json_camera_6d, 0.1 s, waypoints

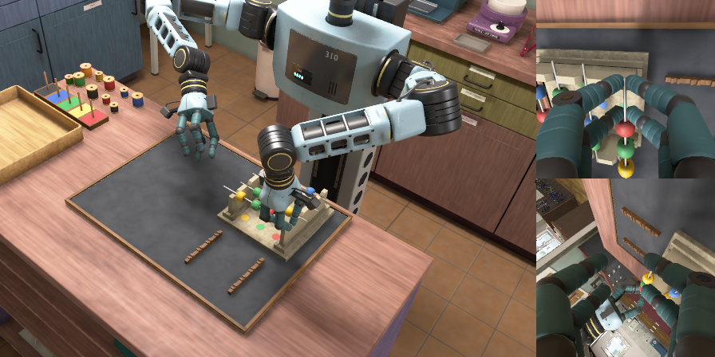R -156 -62 1215, 11 97 -23, 38 17 91, 33, tips 19 -25 131, 19 24 131, -19 24 131, -19 -24 131. L 33 88 1154, 8 65 76, -61 63 -48, 0, tips 19 7 131, 19 -9 131, -19 -8 131, -19 7 131. Base. Camera 949, 8 -74 -67
{"right": {"position": [-0.156, -0.062, 1.215], "rotation": [-0.920, 0.186, 0.346, 0.377, 0.171, 0.910], "gripper": 0.033, "thumb": [0.019, -0.025, 0.131], "index": [0.019, 0.024, 0.131], "middle": [-0.019, 0.024, 0.131], "ring": [-0.019, -0.024, 0.131]}, "left": {"position": [0.033, 0.088, 1.154], "rotation": [0.788, 0.426, -0.444, -0.611, 0.631, -0.479], "gripper": 0.000, "thumb": [0.019, 0.007, 0.131], "index": [0.019, -0.009, 0.131], "middle": [-0.019, -0.008, 0.131], "ring": [-0.019, 0.007, 0.131]}, "base": [0.000, 0.000, 0.000]}

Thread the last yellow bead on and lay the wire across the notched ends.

{"right": {"position": [-0.160, -0.065, 1.217], "rotation": [-0.923, 0.178, 0.341, 0.370, 0.169, 0.914], "gripper": 0.033, "thumb": [0.019, -0.025, 0.131], "index": [0.019, 0.024, 0.131], "middle": [-0.019, 0.024, 0.131], "ring": [-0.019, -0.024, 0.131]}, "left": {"position": [0.043, 0.090, 1.173], "rotation": [0.786, 0.429, -0.444, -0.607, 0.669, -0.429], "gripper": 0.000, "thumb": [0.019, 0.003, 0.129], "index": [0.019, -0.001, 0.128], "middle": [-0.019, -0.003, 0.129], "ring": [-0.019, 0.002, 0.129]}, "base": [0.001, 0.000, -0.001]}
